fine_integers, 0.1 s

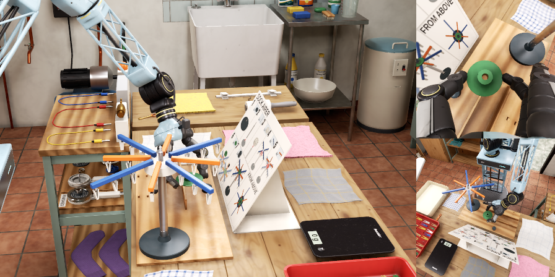R 662 177 909, 25 -55 -80, -91 -42 0, 74, tips 0 -52 176, 30 105 172, 0 46 178, -30 100 174. Camera 499 -1281 1714, 14 90 -42, 99 -15 0
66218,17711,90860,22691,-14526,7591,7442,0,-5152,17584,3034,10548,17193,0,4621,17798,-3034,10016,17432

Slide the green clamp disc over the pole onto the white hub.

64995,19207,96746,22269,-14905,7391,5915,0,-4523,17570,3034,10873,16927,0,3421,17598,-3034,9816,17532
